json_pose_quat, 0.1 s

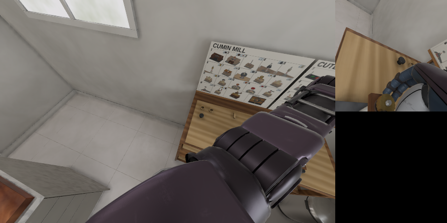R 97 -482 122, 0 0 -100, 99 13 1, 20, tips 12 22 104, 20 54 105, 5 54 105, -8 36 47, -18 36 43. Base. Head -30 57. Camera 109 -39 765, 47 -27 -84, -50 -87 0
{"arm": {"position": [0.097, -0.482, 0.122], "rotation": [0.000, 0.659, 0.752, 0.003], "gripper": 0.020, "thumb": [0.012, 0.022, 0.104], "index": [0.020, 0.054, 0.105], "middle": [0.005, 0.054, 0.105], "ring": [-0.008, 0.036, 0.047], "little": [-0.018, 0.036, 0.043]}, "base": [0.000, 0.000, 0.000], "head": [-0.520, 0.999]}

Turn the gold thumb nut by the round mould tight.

{"arm": {"position": [0.097, -0.483, 0.122], "rotation": [0.001, 0.686, 0.728, 0.002], "gripper": 0.005, "thumb": [0.019, 0.050, 0.093], "index": [0.017, 0.040, 0.100], "middle": [0.004, 0.041, 0.099], "ring": [-0.009, 0.035, 0.047], "little": [-0.018, 0.035, 0.043]}}
